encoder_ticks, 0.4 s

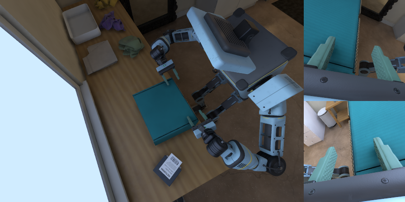R joints 63 53 -25 126 -65 63 -31, 403 -123 949, -4 93 -37, 98 -4 -20, 64. L joints 66 54 -28 121 -59 68 -38, 412 138 949, -11 -92 -37, -98 3 20, 64. Torso joints 336. Base. Camera 679 298 1755, -11 -40 -91, -89 44 -9
2760,2652,1758,3483,1306,2770,1693,64,2797,2661,1735,3422,1374,2820,1614,64,336,0,0,2048

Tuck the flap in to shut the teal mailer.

2783,2665,1769,3474,1345,2795,1729,67,2820,2671,1742,3411,1407,2846,1650,67,336,0,0,2048
